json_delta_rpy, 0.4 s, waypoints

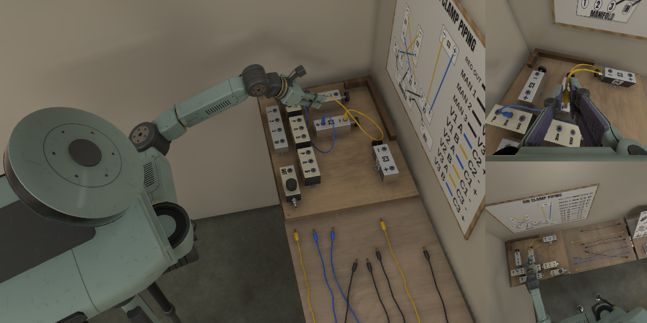R 815 267 191, 75 -11 -65, -11 -99 4, 11. Base. Camera 244 -646 1326, 19 58 -80, 88 -45 -12

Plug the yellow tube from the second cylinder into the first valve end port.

{"arm": {"position": {"x": -6.8, "y": 101.2, "z": -33.8}, "rotation": {"roll": -0.9, "pitch": -9.2, "yaw": -11.8}, "grip": 0.00}, "base": {"forward": -0.1, "left": 0.2, "turn_left": 0.0}}
